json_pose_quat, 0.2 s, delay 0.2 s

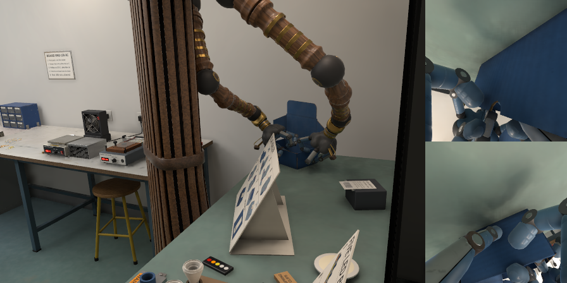R 524 -128 35, -16 54 -83, -49 68 54, 18, tips 0 0 179, 34 0 132, -2 37 131, -97 2 180. L 463 -58 59, 36 -65 -67, 10 74 -67, 11, tips 0 -3 177, 34 0 132, 0 -34 132, -34 0 132. Base. Camera -517 -1513 629, 35 90 -27, 92 -38 -5
{"right": {"position": [0.524, -0.128, 0.035], "rotation": [0.000, 0.269, -0.918, -0.292], "gripper": 0.018, "thumb": [0.000, 0.000, 0.179], "index": [0.034, 0.000, 0.132], "middle": [-0.002, 0.037, 0.131], "ring": [-0.097, 0.002, 0.180]}, "left": {"position": [0.463, -0.058, 0.059], "rotation": [0.190, -0.022, 0.912, -0.362], "gripper": 0.011, "thumb": [0.000, -0.003, 0.177], "index": [0.034, 0.000, 0.132], "middle": [0.000, -0.034, 0.132], "ring": [-0.034, 0.000, 0.132]}, "base": [0.000, 0.000, 0.000]}

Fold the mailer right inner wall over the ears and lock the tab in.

{"right": {"position": [0.519, -0.126, 0.033], "rotation": [0.012, 0.276, -0.917, -0.286], "gripper": 0.015, "thumb": [0.000, 0.001, 0.179], "middle": [0.000, 0.035, 0.132], "ring": [-0.099, 0.001, 0.179]}, "left": {"position": [0.472, -0.079, 0.041], "rotation": [0.152, -0.009, 0.920, -0.362], "gripper": 0.015, "thumb": [0.000, 0.001, 0.179]}}
